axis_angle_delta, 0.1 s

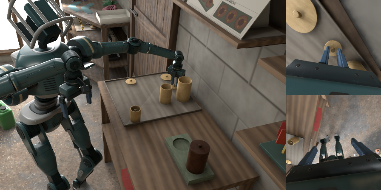R 397 -126 357, 0 0 -100, 0 -100 0, 110. L 367 719 37, -1 1 -100, 100 5 -1, 24. Base. Camera 1084 -646 1024, -47 66 -58, 79 61 4

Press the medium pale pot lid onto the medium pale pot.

right position: 0.0 0.0 0.0
left position: 0.0 0.0 -0.6; rotation: 0.61 -0.61 -0.51 0.1
base: 0.0 0.0 0.0
